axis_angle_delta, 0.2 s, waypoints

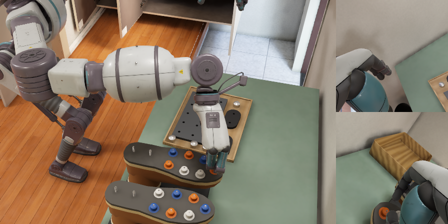R 857 -622 203, 1 0 -100, 30 -95 0, 12, tips 24 35 133, 26 81 136, 9 55 90. L 760 -24 347, 0 0 -100, -100 0 0, 119, tips 22 14 152, 30 -130 154, 6 -130 154. Base. Camera 921 -1332 1052, -19 70 -69, 97 26 0

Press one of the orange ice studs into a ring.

right position: -0.1 0.0 1.7; rotation: -0.73 0.65 -0.19 0.1; gripper: 1.2; thumb: 0.0 0.0 0.0; index: 0.0 -0.1 0.0; middle: 0.0 -0.1 0.3
left position: 0.0 0.0 -0.1; rotation: 0.40 0.86 -0.32 0.1
base: 0.0 0.0 0.0
